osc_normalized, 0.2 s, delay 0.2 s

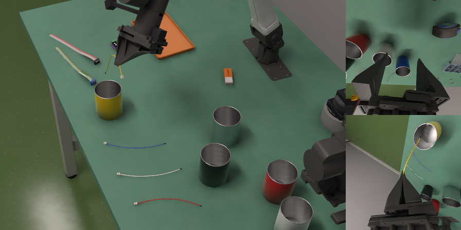R 554 -199 211, 47 31 -83, -73 -40 -56, 0. L 231 314 152, 5 5 -100, -1 100 5, 75. Camera 817 749 1054, -28 -63 -72, -93 37 3

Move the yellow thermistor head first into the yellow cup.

[0.002, 0.001, -0.004, 0.001, 0.007, 0.017, 1.00, 0.000, 0.000, 0.000, 0.000, 0.000, 0.000, -1.00]
